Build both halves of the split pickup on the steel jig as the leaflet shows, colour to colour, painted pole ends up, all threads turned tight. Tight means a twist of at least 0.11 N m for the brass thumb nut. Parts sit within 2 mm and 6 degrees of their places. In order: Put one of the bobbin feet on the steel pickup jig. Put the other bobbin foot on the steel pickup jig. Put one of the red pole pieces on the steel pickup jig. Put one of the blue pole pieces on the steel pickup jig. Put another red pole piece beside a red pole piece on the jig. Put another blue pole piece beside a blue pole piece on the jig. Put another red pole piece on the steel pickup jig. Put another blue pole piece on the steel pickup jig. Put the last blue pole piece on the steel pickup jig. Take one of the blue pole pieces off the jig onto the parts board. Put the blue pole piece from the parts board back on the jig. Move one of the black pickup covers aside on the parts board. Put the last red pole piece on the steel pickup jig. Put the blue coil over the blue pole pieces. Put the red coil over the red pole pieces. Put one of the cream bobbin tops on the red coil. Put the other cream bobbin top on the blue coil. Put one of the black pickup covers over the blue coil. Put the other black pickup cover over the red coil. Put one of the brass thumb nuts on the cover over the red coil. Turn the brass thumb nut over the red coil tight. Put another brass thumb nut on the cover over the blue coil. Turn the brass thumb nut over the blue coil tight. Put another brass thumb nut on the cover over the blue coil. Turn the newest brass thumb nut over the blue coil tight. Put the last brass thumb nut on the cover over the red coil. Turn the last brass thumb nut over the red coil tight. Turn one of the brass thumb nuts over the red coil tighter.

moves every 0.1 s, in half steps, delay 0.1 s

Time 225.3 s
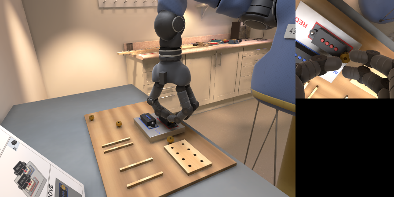C522 R515569375500600500578500438005t500484659i515516661m485506658e483438467

R500498504500594502500e499506512
R502498504500594500500
R502498504500594500500e497510518
R504500504500594500500
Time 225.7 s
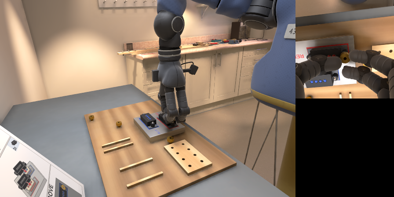C522 R514569376500600500518500402005t500483659i515516661m485506658e483440469

R504498504500594500500e499508512
R506498504498594500500
R506498502500592500500e499508512
R506498502500576500500t500503499i500494497
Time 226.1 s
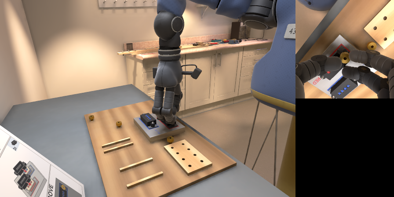C522 R514569377500600500448500414005t500483659i515516661m485506658e483441471

R506498500500540500500t500501500i500499500
R504496498500512500500t500499500i500501500m500501500
Rt500497500i500503500m500503500
R502496498500484502500t500495500i500504500m500505500
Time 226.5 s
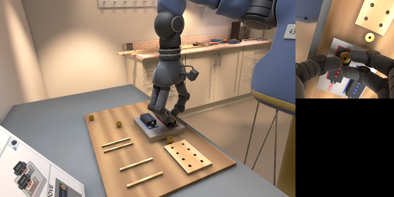C522 R515568377500600500427500432006t500483659i515517661m485507658e483441471

R500500496500448500500t500495500i500504500m500505500e500498502
R500502496500418500500t500499500i500501500m500509501
R500500494500408500500t500501499i500499499
R500500494502408500500e500498496
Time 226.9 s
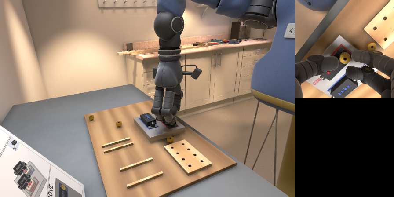C522 R515569377500600500464500407016t500479659i515520661m485514659e482441470

R500498492500408502500m500503501
R502496492500408500500e502496498
R504498494502406500500e500494496
R504498494500406500500
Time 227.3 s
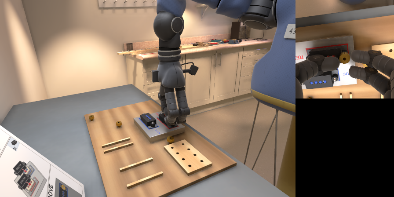C522 R514569375500600500533500406016t500480658i515519660m485518660e483439469

R504498494500406500500e500500500
R506498496500404500500
R508498494500402502500e502494494
R508498496500404502500e502494496
